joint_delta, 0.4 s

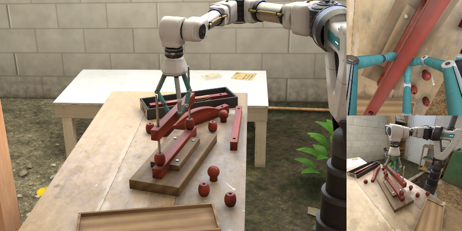R joints 90 57 -88 122 88 -91 -94, 514 -232 907, 0 0 -100, -93 36 0, 16, tips 0 -22 198, 4 10 195, -3 10 195. Torso joints 324. Base. Camera 494 1457 1612, 2 -92 -39, -100 0 -4

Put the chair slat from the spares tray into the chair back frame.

R484499471497469532500527t500542483i470471479m529471479 T499 B500500500
